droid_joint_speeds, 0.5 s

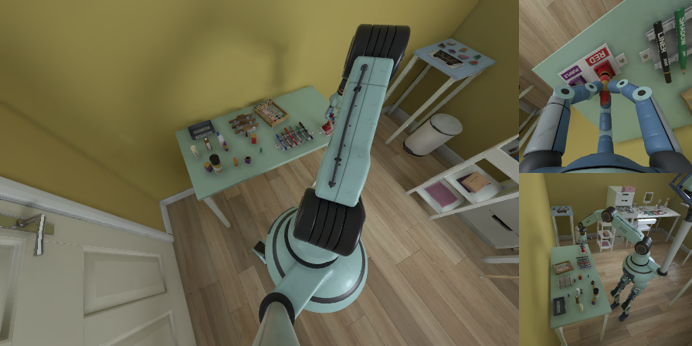R joints 65 54 73 8 50 -82, 241 -571 88, 1 -1 -100, 98 20 1, 9, tips 0 -13 145, 10 6 146, -11 7 146. Torso joints 291. Base. Camera 17 165 744, 34 -33 -88, -70 -72 0

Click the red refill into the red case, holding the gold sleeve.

[-0.01, 0.10, -0.01, 0.01, -0.09, -0.01, 0.76, 0.000, 0.000, 0.000, 0.000, 0.000, 0.000, 0.000, 0.000, 0.000, 0.000, 0.000, 0.000, 0.000]
